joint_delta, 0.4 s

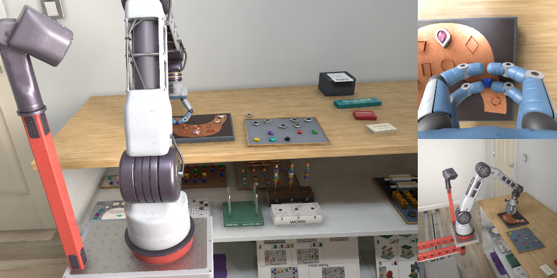R joints 2 22 107 -1 70 -91, 750 -17 29, -33 -1 -94, 0 100 -1, 3, tips 18 -12 129, 18 8 127, -18 13 130, -18 -14 130. Torso joints 216. Base. Camera -352 -149 518, 89 2 -45, -1 -100 -5

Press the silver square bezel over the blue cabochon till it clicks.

R502492491499517498533t500485503i500518503m500513500r500488500 B500500500
